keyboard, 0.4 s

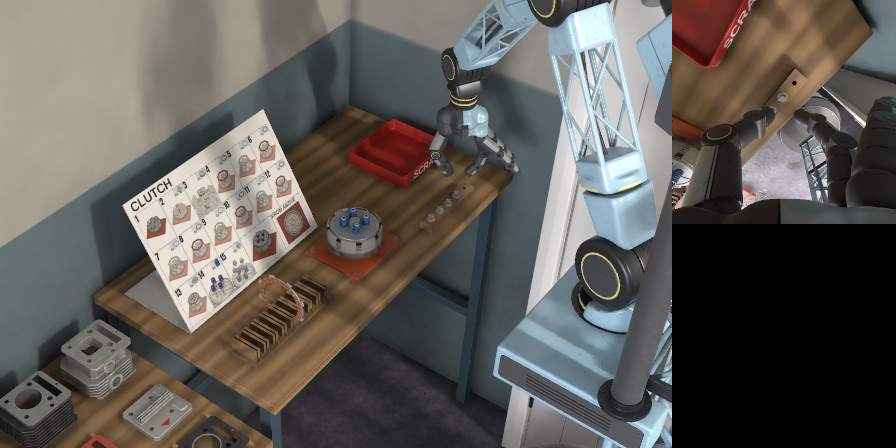R 295 1382 1837, 4 100 0, 100 -4 0, 25, tips 0 -25 177, 30 119 162, 0 23 180, -30 124 157. Base. Camera 1486, 1 65 76, 100 -1 0

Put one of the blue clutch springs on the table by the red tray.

> z128 thumb 0 -49 -5 middle 0 51 -5
